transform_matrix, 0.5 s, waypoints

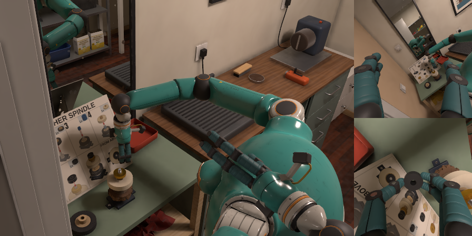R 544 -90 113, 1 0 -100, -71 70 0, 30, tips 0 -25 145, 12 23 146, -12 22 146. L 51 248 616, 86 -51 -1, -41 -68 -61, 126, tips 0 75 145, 12 -74 147, -12 -74 147. Base. Camera -81 789 1085, 34 -73 -59, -88 -46 6
right matrix: -0.702 -0.712 0.006 0.544 -0.712 0.702 0.002 -0.090 -0.006 -0.003 -1.000 0.113; gripper: 0.030; thumb: 0.000 -0.025 0.145; index: 0.012 0.023 0.146; middle: -0.012 0.022 0.146
left matrix: -0.302 -0.407 0.862 0.051 -0.529 -0.681 -0.507 0.248 0.793 -0.609 -0.009 0.616; gripper: 0.126; thumb: 0.000 0.075 0.145; index: 0.012 -0.074 0.147; middle: -0.012 -0.074 0.147
base: 0.000 0.000 0.000

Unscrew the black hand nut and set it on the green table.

right matrix: -0.999 0.046 0.002 0.546 0.046 0.999 -0.001 -0.095 -0.002 -0.001 -1.000 0.053; gripper: 0.016; thumb: 0.000 -0.012 0.142; index: 0.012 0.014 0.144; middle: -0.012 0.015 0.144
